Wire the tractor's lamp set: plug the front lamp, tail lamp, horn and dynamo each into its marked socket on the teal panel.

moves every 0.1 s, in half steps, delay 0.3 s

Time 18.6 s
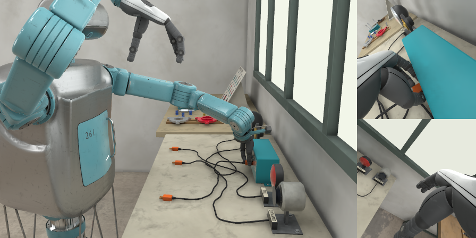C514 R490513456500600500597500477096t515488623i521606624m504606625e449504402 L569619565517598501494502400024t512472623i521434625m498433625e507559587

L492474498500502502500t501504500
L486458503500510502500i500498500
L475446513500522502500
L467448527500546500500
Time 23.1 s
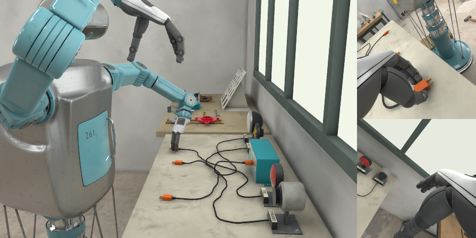C514 R490513456500600500597500477096t515488623i521606624m504606625e449504402 L498629637486599502518500598023t516470623i521434625m504431624e456544644

Lt500495500i500506500m500505500
Lt500495500i500507500m500506500
Lt500500499i500502500m500506500
Lt500499500i500503499m500501500
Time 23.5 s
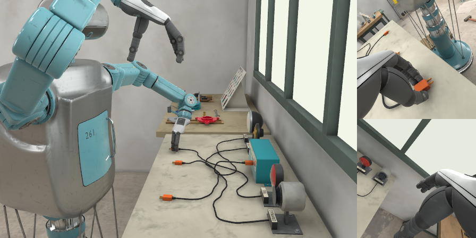C514 R490513456500600500597500477096t515488623i521606624m504606625e449504402 L498629637486599502518500598021t515471625i521436626m504434626e456544644

Lt501490497i500508497m500502498
Lt502480494i500512496m500504498
Lt502475491i499515494m500506497
hold
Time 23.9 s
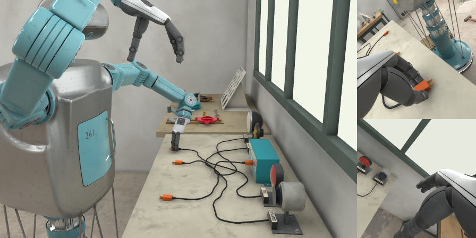C514 R490513456500600500597500477096t515488623i521606624m504606625e449504402 L498629637486599502518500598018t515471625i521439626m504438626e456544644

Lm500507497
Lt503478492
hold
L500498500
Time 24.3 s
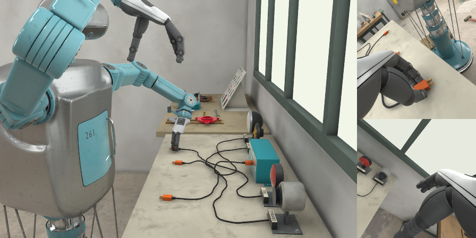C514 R490513456500600500597500477096t515488623i521606624m504606625e449504402 L498629637486599502518500598015t515468624i521439625m504438625e456544644

L502486500
L504468500500496500500
L510452496500476500500
L516446495502452500500
L525448489502428500500
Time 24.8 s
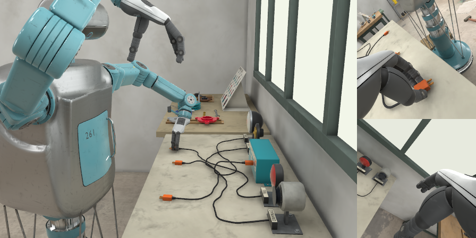C514 R490513456500600500597500477096t515488623i521606624m504606625e449504402 L498628637486599502518500598015t515468624i521439625m504438625e456544644

L531454483500412500500
L537464480498404500500
L541474474498402500500e436480503
L541482470500400500500
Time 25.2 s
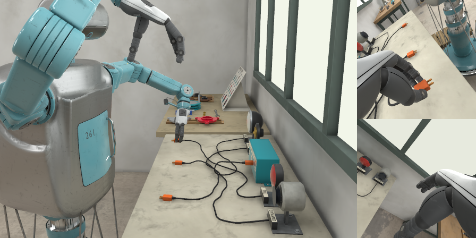C514 R490513456500600500597500477096t515488623i521606624m504606625e449504402 L501617636486599499486499599015t515468624i521439625m504438625e447540646

L542486468500404500500
L533490472500426498500
L525494477500448498500
L521498481500458498500
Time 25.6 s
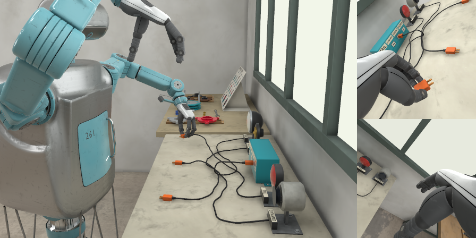C514 R490513456500600500597500477096t515488623i521606624m504606625e449504402 L509612631489599491432499573015t515468624i521439625m504438625e435535647

L519498483500460498500
L517498481500460500500e526458491
L517498479498464500500e524470493
L517500481498468500500e514498499
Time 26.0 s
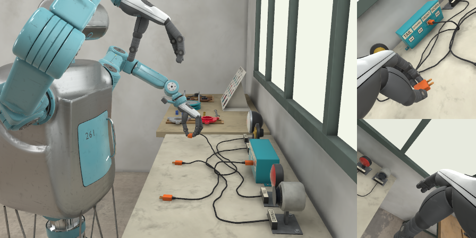C514 R490513456500600500597500477096t515488623i521606624m504606625e449504402 L516610625495599487404499528015t515468624i521439625m504438625e434527646

L517500483500468500500e500524506
L517498485500468500500
L517498487500468498500
L519502483500462500500
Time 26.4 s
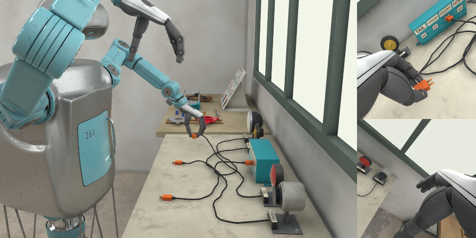C514 R490514456500600500597500477096t515488623i521606624m504606625e449504402 L520609621499599486400499502015t515468624i521439625m504438625e438521644

L532504467500442500500
L544504454502418500500
L555504444502406498500
L557506443502404498500
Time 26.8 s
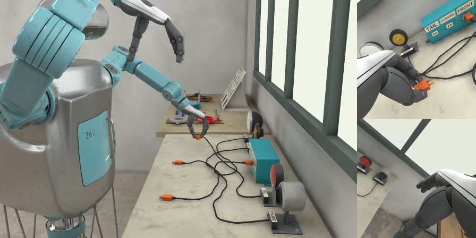C514 R490513456500600500597500477096t515488623i521606624m504606625e449504402 L523609618502599486402499478015t515468624i521439625m504438625e439528646

L553512444500406500500
L549516446500410500500e634572420
L542518454502422500500
L538516464502436500500
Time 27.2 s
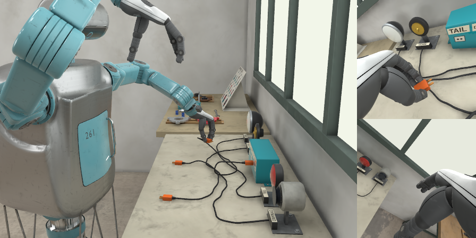C514 R490513456500600500597500477096t515488623i521606624m504606625e449504402 L534610607511599491434500425015t515468624i521439625m504438625e461544642

L525518477500458502500
L519516489500478500500
L508510496500490500500
hold
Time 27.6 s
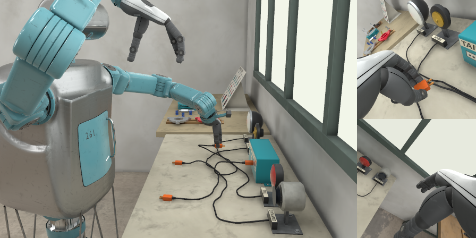C514 R490513456500600500597500477096t515488623i521606624m504606625e449504402 L543613599514599497480500402015t515468624i521439625m504438625e484557626

hold
L500500500
L502502500
L514506499
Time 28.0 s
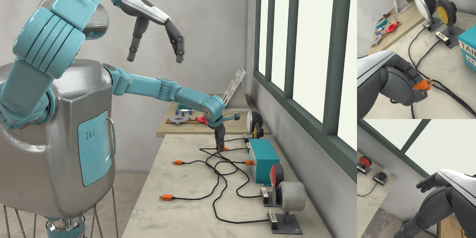C514 R490513456500600500597500477096t515488623i521606624m504606625e449504402 L546616597514599499496500400015t515468624i521439625m504438625e488559622

L528510497502502498500
L544512496
L556512495504502496500
L560510495
L558506495
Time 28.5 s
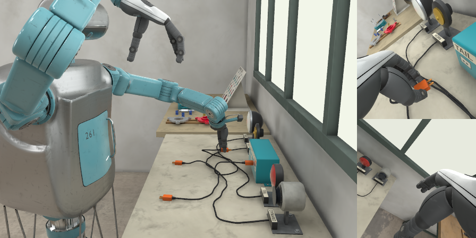C514 R490513456500600500597500477096t515488623i521606624m504606625e449504402 L550617596515599500495501400015t515468624i521439625m504438625e489560620

L546502496
L534498498
L526498497
L520500497
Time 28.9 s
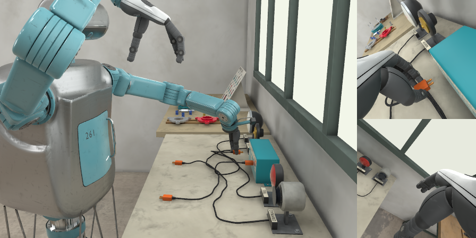C514 R490513456500600500597500477096t515488623i521606624m504606625e449504402 L562619595515599502495502400015t515468624i521439625m504438625e495562612

L516500497500502498500
L514500499
L510500500
Lt505478492
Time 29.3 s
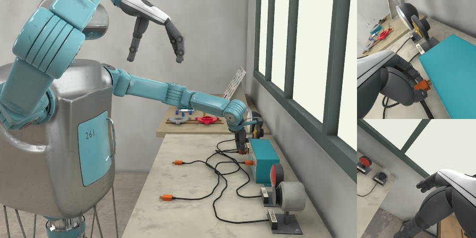C514 R490513456500600500597500477096t515488623i521606624m504606625e449504402 L568619595516599501495502400015t515468624i521439625m504438625e498562608

hold
hold
L504500496500498498500t506464483i499524489m501512495
L506500494t510450468i499535480m501518491
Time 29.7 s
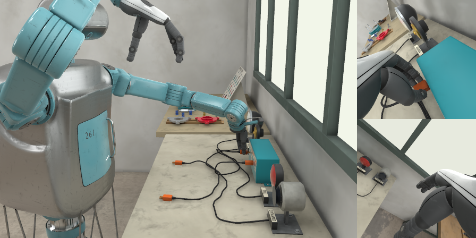C514 R490513456500600500597500477096t515488623i521606624m504606625e449504402 L569619595516599502494502400015t514468624i521439625m503438625e498562607

L508500492500496500500t510448464i498537478m501519490
L510498492500494500500i498538478m502520490
L512500493500492498500
L516500493500492498500
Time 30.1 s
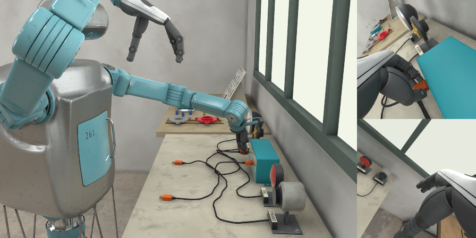C514 R490513456500600500597500477096t515488623i521606624m504606625e449504402 L569619595516599502496503400013t514467624i521439625m502438625e498562606

L516500493500494498500
L518500493498494498500
L520500491498494498500
L523500489498496498500
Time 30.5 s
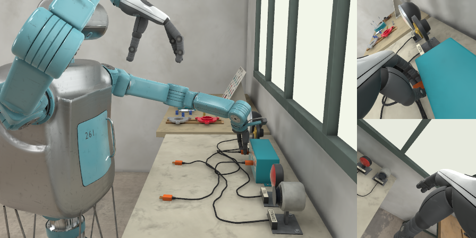C514 R490513457500600500597500477096t515488623i521606624m504606625e449504402 L570619594515599504502503400013t513466623i520439626m505437625e500563603

L525500487498496496500
L525500487498496496500t514451466i499538477
hold
hold
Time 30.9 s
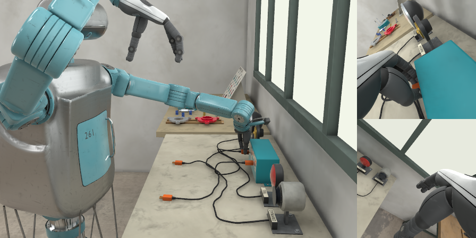C514 R489513457500600500597500478096t515488623i521606624m504606625e449504402 L571619595515599505507504400013t509465623i520439626m506436626e502563599

hold
hold
L508500490498510498500e500490510
L502498492498518498500e493490526
L498498494498520498500
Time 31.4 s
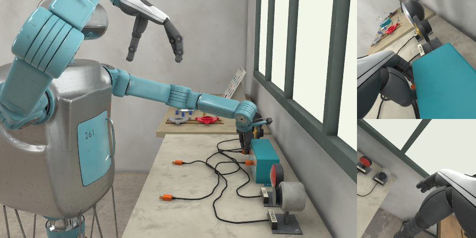C514 R490513457500600500597500477096t515488623i521606624m504606625e449504402 L572619594515599505510504401012t506464622i521439626m506435626e503563597

L494498496498518500500
L494498496498516500500
L494498496
L494498496498506500500t513451466m498520490
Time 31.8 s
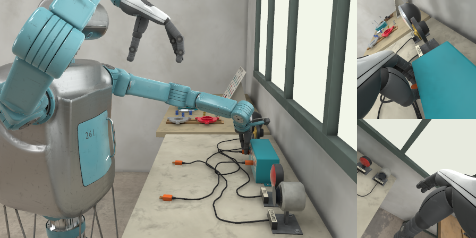C514 R490513457500600500597500477096t515488623i521606624m504606625e449504402 L572619594517599504502504400012t508464622i521439626m506436626e501562601

hold
hold
L498498500500500500500
Lt511450466
